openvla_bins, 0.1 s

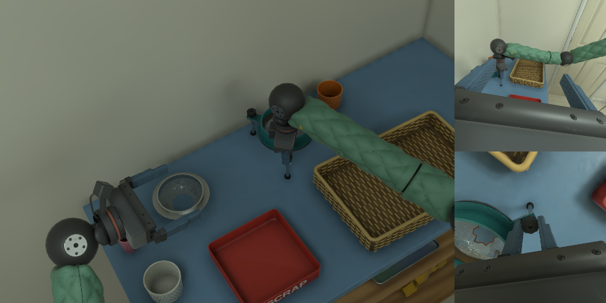R 161 10 1519, 9 63 77, -24 76 -60, 26. L -94 77 1051, 83 -39 39, 55 66 -51, 110. Camera 1288, -9 -63 -77

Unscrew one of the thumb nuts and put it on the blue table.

127 131 126 128 128 128 1 128 128 128 128 128 128 255
